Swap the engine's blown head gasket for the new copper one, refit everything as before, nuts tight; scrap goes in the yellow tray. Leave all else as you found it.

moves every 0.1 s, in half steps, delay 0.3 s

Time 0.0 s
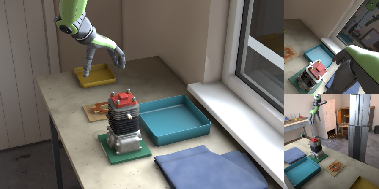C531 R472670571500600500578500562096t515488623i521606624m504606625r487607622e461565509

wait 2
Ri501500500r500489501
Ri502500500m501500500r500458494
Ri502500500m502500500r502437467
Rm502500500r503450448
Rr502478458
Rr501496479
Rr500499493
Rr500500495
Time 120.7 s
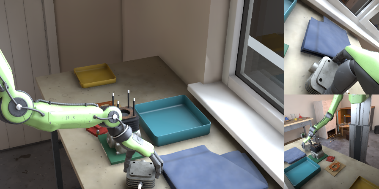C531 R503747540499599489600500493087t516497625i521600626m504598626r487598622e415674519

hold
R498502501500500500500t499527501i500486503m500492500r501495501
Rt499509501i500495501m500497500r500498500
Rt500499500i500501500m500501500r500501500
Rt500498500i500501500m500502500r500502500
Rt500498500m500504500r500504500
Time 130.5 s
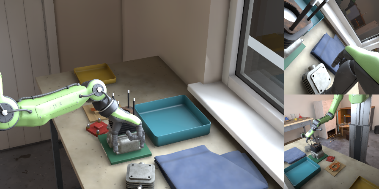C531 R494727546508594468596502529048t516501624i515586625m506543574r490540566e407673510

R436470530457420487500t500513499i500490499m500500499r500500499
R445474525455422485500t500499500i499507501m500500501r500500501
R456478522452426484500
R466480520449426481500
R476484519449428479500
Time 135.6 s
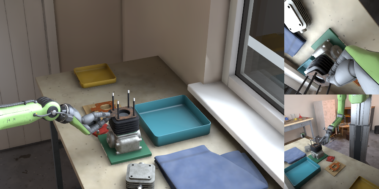C531 R473723581585493553506600504000t515541625i516553626m506544574r490540565e373681517

R500496500m500500497r500500497
R500490500t502515494m500500497r500501497
R500484500
R500482500m500500497r500501498
R500478500
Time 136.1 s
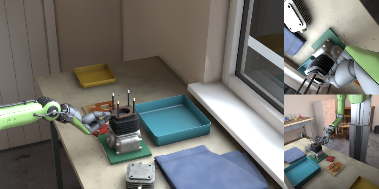C531 R473722582585493553506600504000t515540624i517551625m506544568r490541560e373681517

R500478500m500501497r500501498
R500482500t503517493i503484492
R500488500t503521491i504480490r500501499
Rt503524489i504477488
Rt504527487i505474486
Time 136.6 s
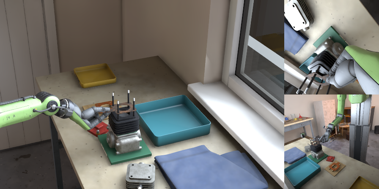C531 R473717581585493553506600504000t515540624i517551626m506544564r490542557e373680516

R502498499t503520492i503481492
Rt502515494i502486494
hold
R501492502t503515494
R501482502
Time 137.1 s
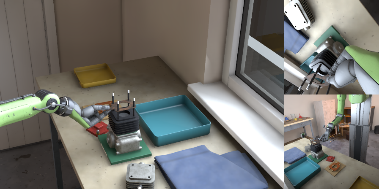C531 R473716581585493553506600504000t515541624i517551625m506545563r490543556e373680515

R500472500
R500464500498500501500
R500458500t503517494i503483493
R500456500499500498500t504520492i504480491
R500458500499500498500t504523489i504477488
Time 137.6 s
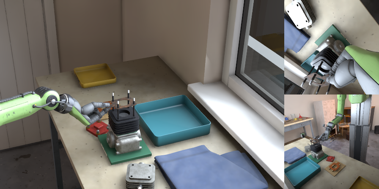C531 R473713582585493553506600504000t515541624i517552625m506545563r490543556e373680514

R502464499t504526487i504473486
R502472499t505529485i506471484
R501480502499500498500t505532483i506468481
R501490502
Rt506532483
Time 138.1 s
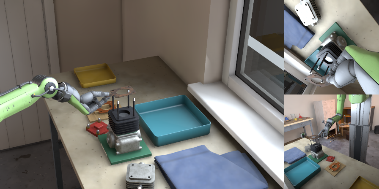C531 R473702581585493553506600502000t515541624i517551625m506545563r490543556e375679511

hold
hold
B500500503
B500500512
R500498500 B500500525
B500500538
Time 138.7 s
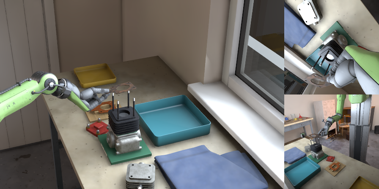C531 R473699582585493553507600502000t515541624i517551625m506545563r490543556e375679511

R501500502t506525488i505475487 B500500550
Rt505518493i503483492m500501499r500501499 B500500560
R499500504t504515494i502486494 B500500568
B500500574
B500500577
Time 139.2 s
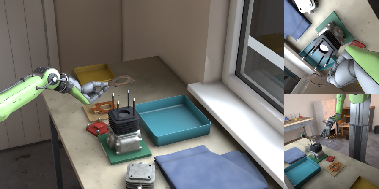C531 R471699595579493561507600503000t515541624i517551625m506545563r490543556e381679515

B500500578
B500500577
B500500573
B500500568
B500500560
